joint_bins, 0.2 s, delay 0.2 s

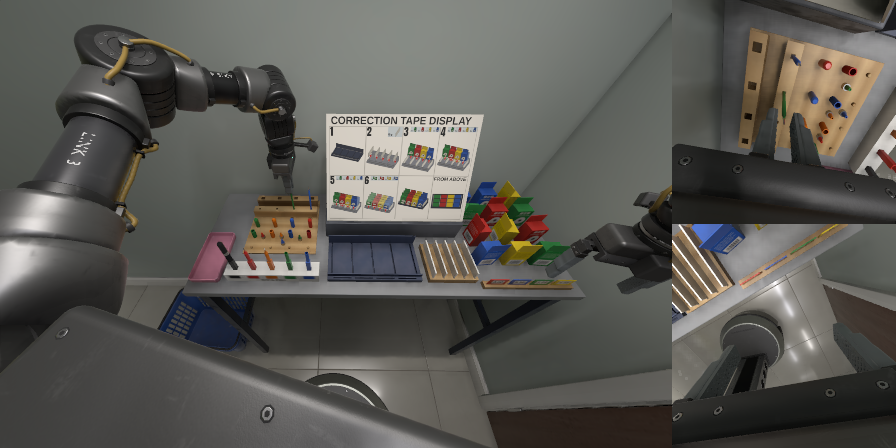R joints -39 135 32 120 -59 21 153, 445 -385 210, 0 0 -100, 0 -100 0, 110. L joints 109 27 -125 76 -68 22 63, 616 314 134, 0 0 -100, -96 -27 0, 16. Torso joints 755. Camera 125 21 597, 63 18 -76, 27 -96 0

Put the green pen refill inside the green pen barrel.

128 128 128 128 128 128 128 255 128 128 128 128 128 128 128 7 128
